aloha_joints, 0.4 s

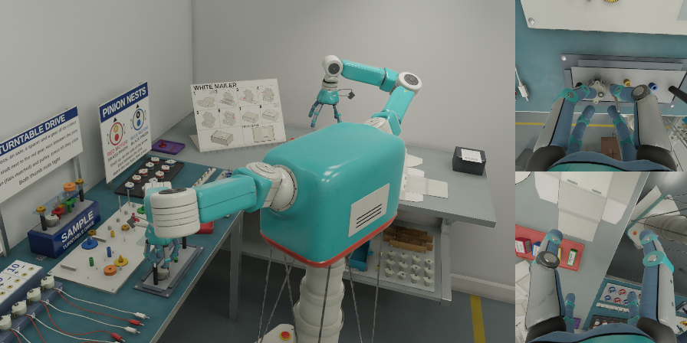R joints 72 97 -43 123 115 -101 -41, 340 -375 243, 1 1 -100, 0 100 1, 126, tips 0 -73 123, 72 0 123, 0 72 123, -72 0 123. L joints 102 124 -121 139 -94 68 17, 239 460 57, 0 0 -100, 96 -27 0, 34, tips 0 25 123, 18 0 123, 0 -22 123, -23 0 123. Torso joints 363. Base. Camera -705 1066 925, 62 -64 -46, -70 -71 5
[1.775, 2.158, -2.103, 2.430, -1.642, 1.181, 0.289, 0.27, 0.000, 0.025, 0.123, 0.018, 0.000, 0.123, 0.000, -0.022, 0.123, -0.023, 0.000, 0.123, 1.258, 1.699, -0.744, 2.143, 1.999, -1.757, -0.723, 1.00, 0.000, -0.073, 0.123, 0.072, 0.000, 0.123, 0.000, 0.072, 0.123, -0.072, 0.000, 0.123, 0.363, 0.000, 0.000, 0.000]

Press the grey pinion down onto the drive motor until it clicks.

[1.769, 2.152, -2.110, 2.429, -1.650, 1.170, 0.294, 0.16, 0.000, 0.017, 0.123, 0.010, 0.000, 0.123, 0.000, -0.015, 0.123, -0.015, 0.000, 0.123, 1.258, 1.699, -0.744, 2.143, 1.999, -1.757, -0.723, 1.00, 0.000, -0.073, 0.123, 0.072, 0.000, 0.123, 0.000, 0.072, 0.123, -0.072, 0.000, 0.123, 0.363, 0.000, 0.000, 0.000]
